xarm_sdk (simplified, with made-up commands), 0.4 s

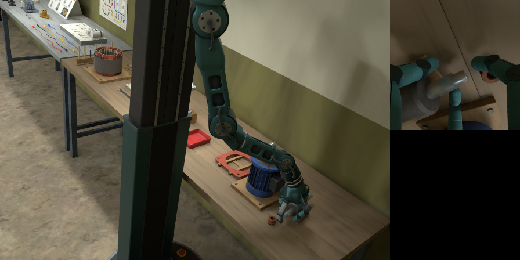R 332 308 33, 0 0 -100, -78 -62 0, 50, tips 0 -33 153, 29 17 152, -29 17 152. Base. Camera 907 -708 986, -65 57 -51, 59 80 13
arm.set_servo_cartesian([331.5, 307.6, 33.0, -179.9, -0.1, -51.7])
arm.set_gripper_position(287)
arm.move_thumb(0.0, -33.2, 152.5)
arm.move_index(28.8, 16.7, 152.4)
arm.move_middle(-28.8, 16.6, 152.4)
base.move(0.0, 0.0, 0.0)

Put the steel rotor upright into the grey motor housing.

arm.set_servo_cartesian([331.5, 307.7, 33.3, -179.9, -0.1, -51.7])
arm.set_gripper_position(178)
arm.move_thumb(0.0, -14.3, 154.3)
arm.move_index(28.8, 16.9, 152.7)
arm.move_middle(-17.8, 10.0, 154.9)
base.move(-0.1, 0.0, 0.0)
